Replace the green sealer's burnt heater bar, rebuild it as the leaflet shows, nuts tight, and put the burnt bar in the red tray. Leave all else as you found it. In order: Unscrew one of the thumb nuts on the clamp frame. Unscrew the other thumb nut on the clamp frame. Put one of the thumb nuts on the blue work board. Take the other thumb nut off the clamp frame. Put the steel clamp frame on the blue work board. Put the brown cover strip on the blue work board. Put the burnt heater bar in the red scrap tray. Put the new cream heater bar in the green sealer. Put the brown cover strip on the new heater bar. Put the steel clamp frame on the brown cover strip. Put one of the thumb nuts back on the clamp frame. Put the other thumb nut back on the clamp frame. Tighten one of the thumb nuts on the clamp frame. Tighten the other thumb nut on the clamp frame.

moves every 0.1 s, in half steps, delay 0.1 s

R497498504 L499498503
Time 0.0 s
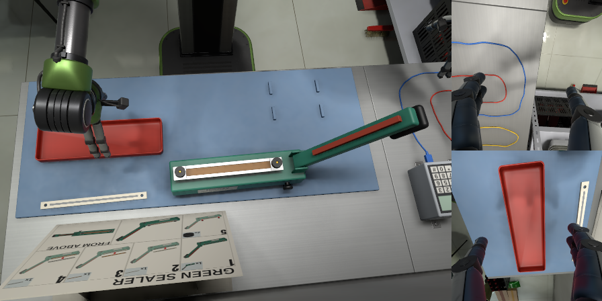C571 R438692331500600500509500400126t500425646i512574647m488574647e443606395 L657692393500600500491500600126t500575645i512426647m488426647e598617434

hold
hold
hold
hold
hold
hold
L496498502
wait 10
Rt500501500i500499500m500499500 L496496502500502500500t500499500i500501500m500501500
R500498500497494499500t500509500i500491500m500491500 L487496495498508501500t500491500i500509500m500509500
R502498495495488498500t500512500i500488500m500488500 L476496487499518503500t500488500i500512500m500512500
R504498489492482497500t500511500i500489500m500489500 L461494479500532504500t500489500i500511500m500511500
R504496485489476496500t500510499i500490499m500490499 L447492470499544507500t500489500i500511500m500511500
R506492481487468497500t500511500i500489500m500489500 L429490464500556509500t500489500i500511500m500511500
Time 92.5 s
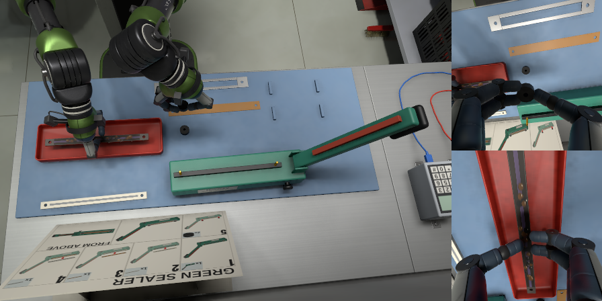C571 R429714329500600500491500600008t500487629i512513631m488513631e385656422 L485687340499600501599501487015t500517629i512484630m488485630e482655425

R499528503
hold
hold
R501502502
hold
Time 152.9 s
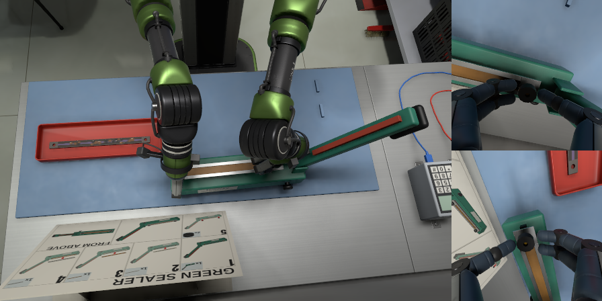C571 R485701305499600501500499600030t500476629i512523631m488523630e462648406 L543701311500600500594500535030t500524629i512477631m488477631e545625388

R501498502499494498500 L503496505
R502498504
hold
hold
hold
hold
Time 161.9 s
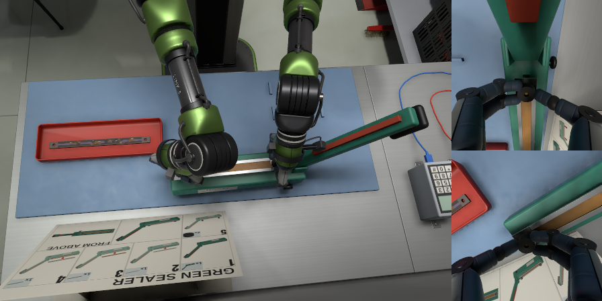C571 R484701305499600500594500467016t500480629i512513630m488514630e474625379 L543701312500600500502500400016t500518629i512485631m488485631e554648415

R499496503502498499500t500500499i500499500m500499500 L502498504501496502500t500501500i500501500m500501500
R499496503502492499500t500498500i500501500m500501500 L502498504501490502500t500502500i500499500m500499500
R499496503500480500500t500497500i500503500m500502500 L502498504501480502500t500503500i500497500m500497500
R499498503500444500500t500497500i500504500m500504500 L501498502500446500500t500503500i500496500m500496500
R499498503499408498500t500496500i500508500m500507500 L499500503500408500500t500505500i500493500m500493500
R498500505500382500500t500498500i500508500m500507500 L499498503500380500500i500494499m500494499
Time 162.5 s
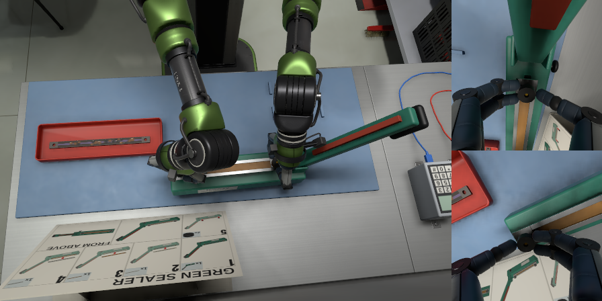C571 R485701304500600500599500485024t500476629i512517630m488518630e474627381 L543701312500600500519500402024t500522629i512481631m488482631e554647415

R498498505500368500500t500500501i500505500 L498496501500368500500t500501500i500496499
R498498505498364501500m500502500 L499496498499364498500
R498498505498364501500 L499496498499362498500
R497498504498364501500 L500496500500362496500
R497498504498364501500 L500496500501362497500
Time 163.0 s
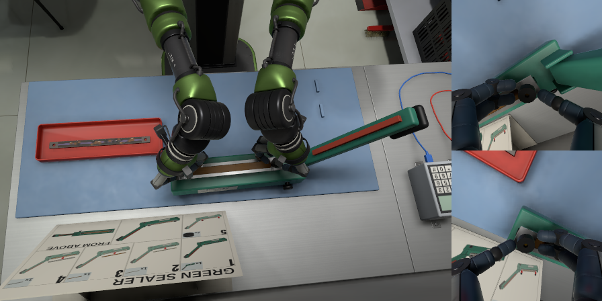C571 R485701305501600501579499562031t500476630i512523631m488523630e469641397 L543701312498600500585502448031t500524630i512477631m488476630e548641405

R496496502497362499500 L501496502501362497500
R496496502497370499500 L503496501501370497500
R497496499495406498500 L504494504503406496500
L504494504
R500498500497478499500 L503496505502478499500
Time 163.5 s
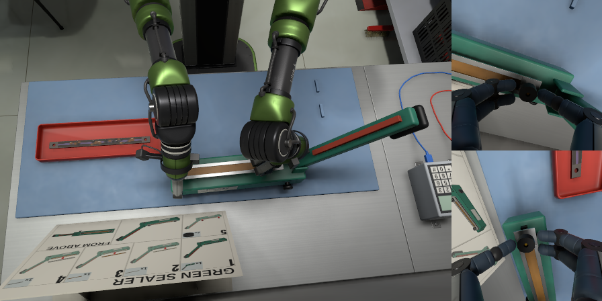C571 R484701305500600501496499600030t500476630i512523631m488523630e462648406 L543701311500600500592500538031t500524630i512476631m488476630e545625388

L503496505
hold
hold
hold
R499498503500502500500t500505500i500495500m500495500 L499498503500502500500t500495500i500505500m500505500
R500498504500504500500
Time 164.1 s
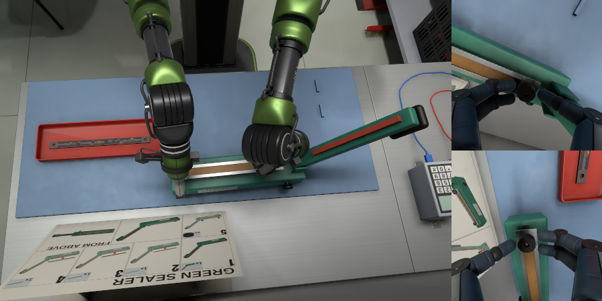C571 R484701304500600500490500600030t500476630i512523631m488523630e461648406 L543701312500600500590500544031t500524630i512476631m488476630e545622386

Rt500505500i500495500m500495500 L499498503498504501500t500495500i500505500
R502498504500504500500t500501500i500495500m500495500 L502498504498504501500t500500499i500505500m500505500
Ri500495500m500495500 Lt500501499i500505500
R502500504500504500500t500500499i500495500m500495500 L500498504500504500500t500501500i500505500m500505500
R499500503500510500500i500499500m500495500 L500498504500510500500i500499500m500505500
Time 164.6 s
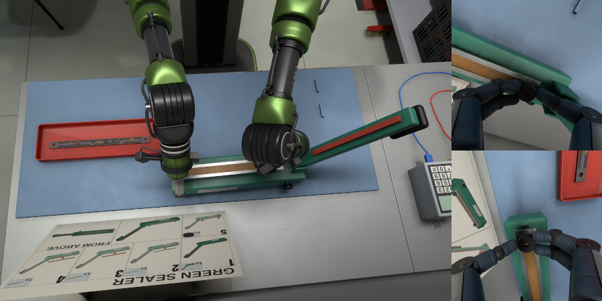C571 R484701305500600500493500600020t500479630i512516631m488516631e461648406 L543701311500600500591500542021t500521629i512483631m488483630e545623387

R499500503500520500500t500504498i500499499m500499499 L500498504500522500500i500499499m500505500
R501498502500554500500t500508496i500497498m500497498 L502498504500554500500i500501499m500499500
R501498502501590502500t500509496i500496498 L502498504500590500500t500495498i500505499m500502499
R501498502501618502500m500496498 L503498505500618500500t500491495i500507497m500504497
R502498504499630503500i500495497m500495497 L503498505499630498500t500490494i500508496m500506496
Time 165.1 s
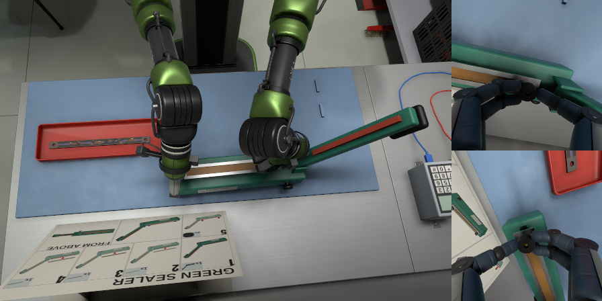C571 R484701305500600501511499599018t500480629i512515630m488515630e463647405 L543701311499600500597501525020t500522630i512484630m488486631e545628391

R501498502497636504500t500509496i500494497m500494497 L503496505497634499500t500491495m500506497
R501496502497636504500t500510495 L503496505497636499500i500508497m500506497
R501496502497638504500m500494497 L502496504497636499500
R499496503499638503500 L502496504497636499500m500506497
R499496503499638503500t500509496 L504496503496636500500
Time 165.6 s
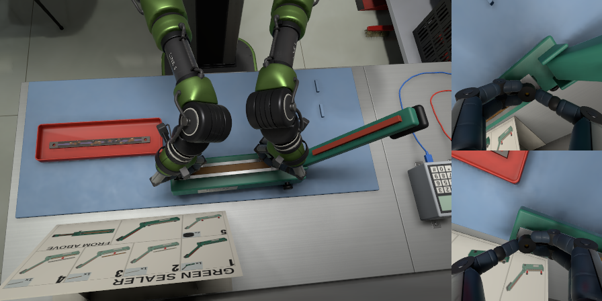C571 R484701305501600500589499545016t500481629i512514630m488514630e470639394 L542701312499600502573502431016t500519628i512485630m488487630e549643408

R499496503502630504500 L504494503496628500500
R499494503502594504500 L503494501494594501500
hold
R498494505503522501500
hold
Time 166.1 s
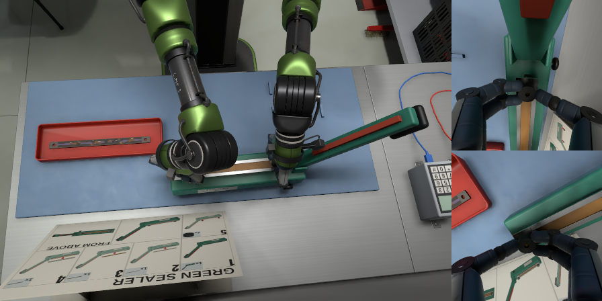C571 R484701305500600500595500470016t500481629i512514630m488514630e474626380 L542701312501600501505501400016t500520628i512486630m488487630e554647415

hold
R500496504
hold
hold
L501498502500500500500
hold
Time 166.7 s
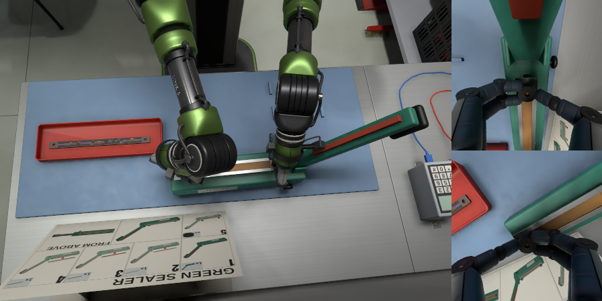C571 R484701305500600501594500467016t500482629i512515630m488515630e474624379 L542701312500600500501500400016t500520628i512486630m488487630e554648416

hold
hold
L501498502500500500500
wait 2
Lt500492497i500508496
Rt500506498i500495498m500495498 Lt500495498i500506497m500504498
Rt500502499i500498499m500498499 L503496501501496502500t500498499i500502499m500501499
R501496502498496501500t500499500i500501500m500501500 L504496500500494504500t500501500i500499500m500499500
R499498503498490501500t500498500i500502500m500502500 L504496500500488504500t500502500i500498500m500498500
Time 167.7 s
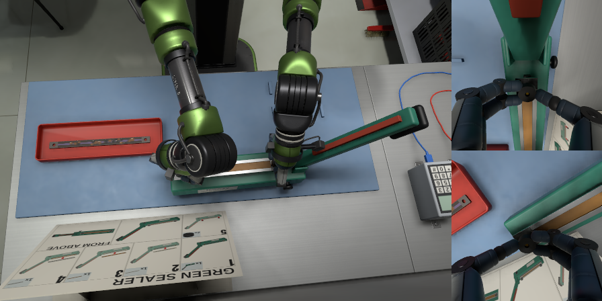C571 R484701305500600501594500467017t500481629i512515630m488515630e474624378 L542701312501600500501500400017t500520629i512485630m488487630e554648416

R499498503500476500500t500497500i500503500m500503500 L503496501501476502500t500503500i500497500m500497500
R500498504500442500500t500496500i500505500m500505500 L503496501501440502500t500505500i500495500m500495500
R502498504499406498500t500495500i500507500m500506500 L501498502501404502500i500493500m500491500
R500498504500380500500t500497500i500505500 L499498503500378500500t500501500i500495500m500491500
R498498505500368500500t500500499 L498496501500368500500m500495500
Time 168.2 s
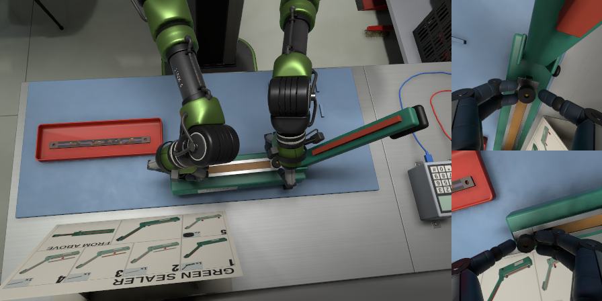C571 R485701304501600501600499502029t500475630i512522631m488521630e473630384 L543701312499600501537501407029t500525629i512478630m488479630e553647414

R496498504498364501500t500501500 L497496499499364498500m500499500
R497498504498364501500 L499496498499364498500t500499501
R497498504498364501500 L499496498501362497500
R499498503497364499500 L502496499501362497500
R496498502497364499500 L503496501501362497500
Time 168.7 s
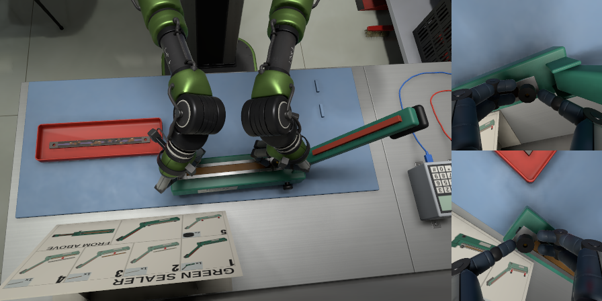C571 R485701305500600502564498577030t500476630i512523631m488523630e467643400 L543701312498600500594502467030t500524630i512477631m488476630e547638402

R496496502496372500500 L504494503503372496500
R497496499496410500500 L503494505503410496500
hold
hold
R501496502499494498500 L503496505500494500500
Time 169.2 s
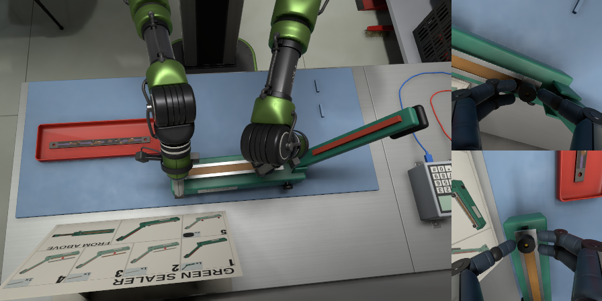C571 R484701305499600501494499600030t500476630i512523631m488523630e461648406 L543701311500600500591500541030t500524630i512477631m488477630e545623387

hold
hold
Rt500501500i500499500m500499500 L501498502t500499500i500501500
Rt500505500i500495500m500495500 Lt500495500i500505500m500505500
R502500504500502500500 L501498502500502500500t500495500
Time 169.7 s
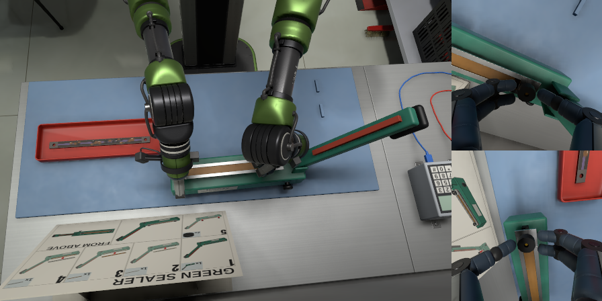C571 R484701305500600500491500600029t500476630i512523631m488523630e461648406 L543701312500600500590500543029t500523630i512477630m488477630e545622386

R502500504500504500500t500505500i500495500m500495500 L501498502500504500500t500495500i500505500m500505500
Rt500500499i500495500m500495500 Lt500500499i500505500m500505500
R500498504500504500500t500499500i500495500m500495500 L499496503498504501500i500505500m500505500
R500498504500504500500i500495500m500495500 L500496504498504501500i500501500m500505500
R499498503500510500500i500495500m500495500 L500498504500510500500i500499500m500505500
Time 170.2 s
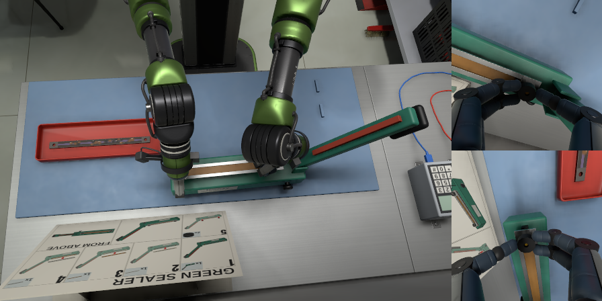C571 R484701305500600500493500600020t500478630i512515631m488515631e461648406 L543701311500600500591500541020t500521630i512484631m488485630e545622386

R501498502500520500500t500503498i500499499m500499499 L500498504500520500500m500505500
R501498502500554500500t500507496i500497498m500497498 L500498504500554500500t500497499i500503499m500502499
R501498502500590500500t500511494i500495496m500495496 L500500504500590500500t500494497i500506497m500503497
R501498502500618500500m500494497 L501498506500618500500t500493496m500503497
R501498502499630503500i500494497m500493497 L503498505499630498500t500493497i500505498m500504498
